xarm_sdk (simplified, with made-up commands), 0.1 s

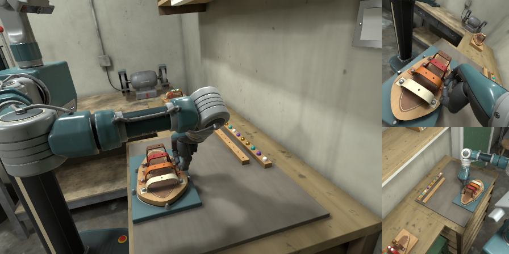R 512 -256 60, -16 -6 -98, -33 94 0, 1, tips 17 34 107, 19 55 108, 7 45 63, -10 43 56, -22 41 51. Base. Camera 559 -780 415, -1 91 -41, 100 -3 -8
arm.set_servo_cartesian([512.2, -255.6, 60.5, -180.0, -10.0, -160.5])
arm.set_gripper_position(9)
arm.move_thumb(17.4, 34.1, 106.6)
arm.move_index(18.6, 55.2, 108.2)
arm.move_middle(6.7, 45.0, 62.8)
arm.move_ring(-10.2, 43.2, 55.8)
arm.move_little(-22.1, 41.5, 51.3)
base.move(0.0, 0.0, 0.0)

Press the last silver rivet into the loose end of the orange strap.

arm.set_servo_cartesian([510.5, -256.0, 56.5, -180.0, -10.1, -160.5])
arm.set_gripper_position(0)
arm.move_thumb(17.6, 39.7, 103.9)
arm.move_index(19.6, 49.2, 104.4)
arm.move_middle(6.7, 45.1, 63.0)
arm.move_ring(-10.3, 43.3, 56.1)
arm.move_little(-21.8, 41.5, 51.3)
base.move(0.2, 0.0, 0.0)
